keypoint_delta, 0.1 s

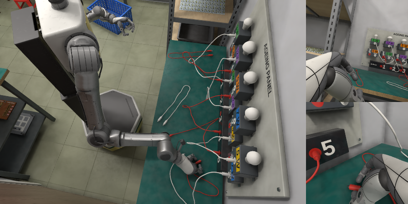R 219 1059 161, 60 75 30, 45 0 -89, 11, tips 17 32 123, 18 70 123, 7 47 80, -10 44 71. L -173 929 981, 48 52 -71, -86 42 -27, 11, tips 17 -32 122, 18 -70 124, 7 -47 80, -11 -44 71. Base. Camera 1868, -2 90 45, 100 2 0

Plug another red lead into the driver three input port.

R500506500500500500500500500t500500500i500500500m500500500r500500499 L500500500496502499504498501t500500500i500500499m500500500r500500500 B500500500
